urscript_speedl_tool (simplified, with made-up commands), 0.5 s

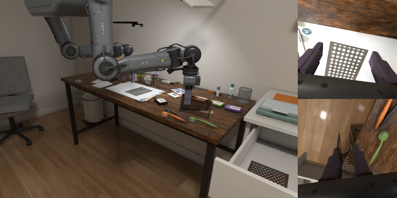R 180 321 801, 0 100 -1, 19 1 98, 25. L -144 368 1307, 0 100 0, -75 0 66, 94. Base. Camera 491, 1 37 93, 100 -1 0

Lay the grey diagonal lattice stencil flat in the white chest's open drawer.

right: speedl(in_tool([0.000, 0.000, 0.000, 0.00, 0.00, 0.00]), a=5)
right: rq_move(190)
left: speedl(in_tool([0.000, 0.000, 0.000, 0.00, 0.00, 0.00]), a=5)
left: rq_move(0)
set_base([-0.015, -0.307, 0.006])
